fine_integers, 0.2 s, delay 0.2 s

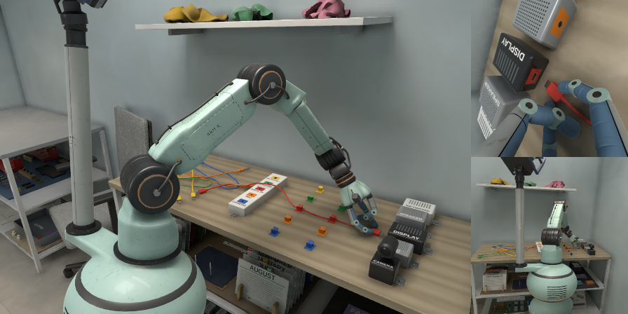R 467 -402 29, -3 -64 -77, 4 77 -64, 33, tips 0 28 102, 20 11 147, -20 11 147. Base. Camera -478 -604 622, 73 57 -37, 60 -80 -3
46666,-40235,2902,-723,-29375,10690,3320,0,2831,10196,1973,1132,14694,-1978,1123,14681,0,0,0

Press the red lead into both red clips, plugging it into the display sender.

46689,-40309,2136,-722,-29375,10691,3331,0,2831,10191,2043,1177,14677,-1991,1091,14670,-1,-7,-2
